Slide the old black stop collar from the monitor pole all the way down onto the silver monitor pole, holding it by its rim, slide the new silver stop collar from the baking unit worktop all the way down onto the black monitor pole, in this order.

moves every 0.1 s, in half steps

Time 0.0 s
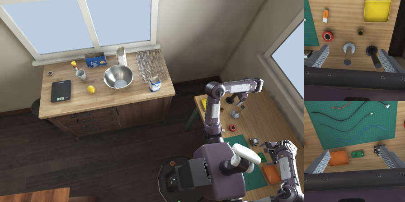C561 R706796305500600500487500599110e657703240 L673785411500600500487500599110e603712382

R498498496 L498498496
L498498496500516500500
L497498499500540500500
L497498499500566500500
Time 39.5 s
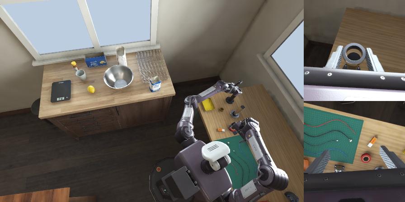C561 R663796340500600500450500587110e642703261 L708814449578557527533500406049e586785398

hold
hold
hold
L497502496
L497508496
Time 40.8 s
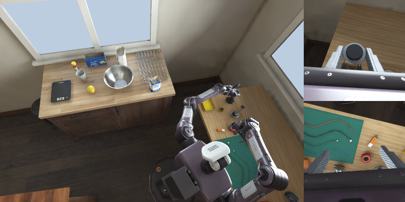C561 R663796340500600500450500587110e642703261 L708823449578557527533500406049e585789398

L496564498
L499570497
L496574498
L496572498
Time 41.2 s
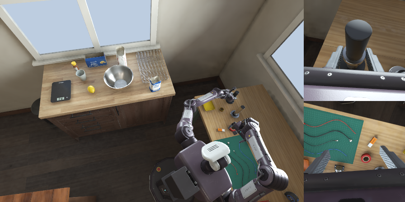C561 R663796340500600500450500587110e642703261 L708841449578557527533500406049e586794396

L498566499
L496556498
L496540498502498501500
L496524498
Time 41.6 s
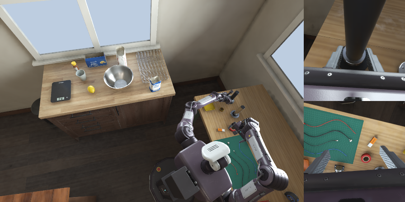C561 R663796340500600500450500587110e642703261 L708853449577557527533500406049e588798393

L496516498
L496514498
L496508498
hold
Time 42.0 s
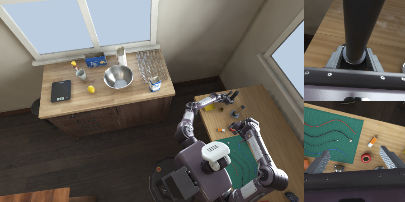C561 R662796340500600500450500587110e642703261 L708855449578557527533500406049e589799392

hold
L496502498500500500531
hold
hold
hold
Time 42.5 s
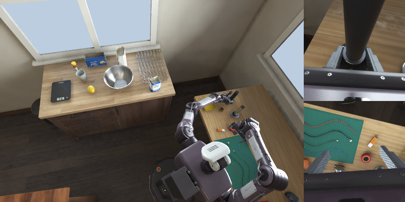C561 R663796340500600500450500587110e642703261 L708855449578557527533500406050e589799392

hold
L500498496
hold
hold
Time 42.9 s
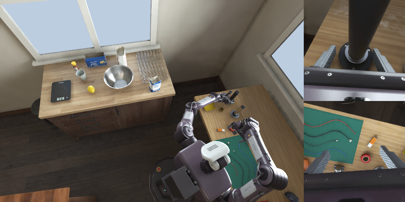C561 R662796340500600500450500587110e642703261 L707855449577557527533500406080e589799392

L500496491
L486486488
L465472485
L444452479
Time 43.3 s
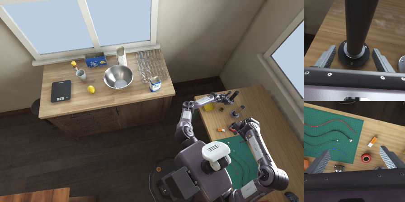C561 R663796340500600500450500587110e642703261 L702852447577557527533500406080e583799394

L429436472
L427424471
L434418472
L439418474
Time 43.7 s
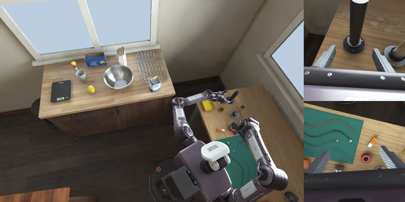C561 R662796340500600500450500587110e642703261 L687835441577557528533500406080e562794400

L444424477
L458438481
L472458489
L486478493
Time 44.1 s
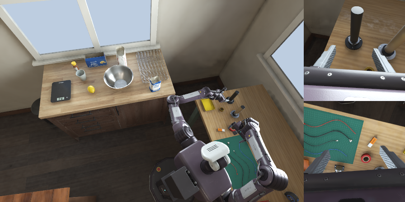C561 R662796340500600500450500587110e642703261 L678824438577557528533500406080e552787401

hold
hold
hold
hold
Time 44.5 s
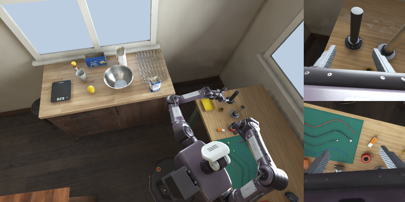C561 R663796340500600500450500587110e642703261 L678824438577557527533500406080e551786401

hold
hold
hold
hold
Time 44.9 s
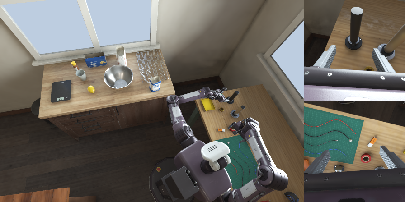C561 R663796340500600500450500587110e642703261 L678824438578557527533500406080e551786401

hold
hold
hold
hold
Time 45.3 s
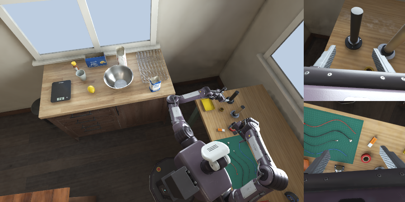C561 R663796340500600500450500587110e642703261 L678824438577557527533500406080e551786401

done
